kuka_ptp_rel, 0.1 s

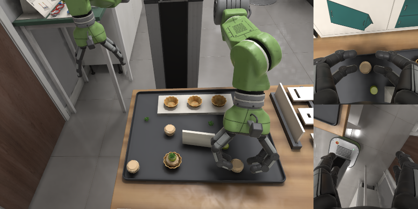R joints 4 -44 92 70 105 165 166, 400 -216 987, 0 0 -100, 42 -91 0, 126, tips 18 -74 147, 18 74 147, -18 74 147, -18 -74 147. L joints 2 11 47 46 160 83 -120, 719 204 933, 55 -4 -83, -6 -100 0, 35, tips 18 26 130, 18 -25 131, -18 -25 131, -18 25 131. Torso joints 745. Base. Camera 961 86 1413, -66 -15 -73, -12 99 -10

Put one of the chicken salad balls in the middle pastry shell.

R: PTP_REL {A1 0.00, A2 0.06, A3 -0.02, A4 -0.06, A5 0.00, A6 0.00, A7 0.01}
L: PTP_REL {A1 0.00, A2 0.06, A3 -0.05, A4 -0.04, A5 0.01, A6 -0.03, A7 0.01}
L: GRIP(35.1)
L: SET_thumb({thumb_x 0.0, thumb_y -1.2, thumb_z 0.5})
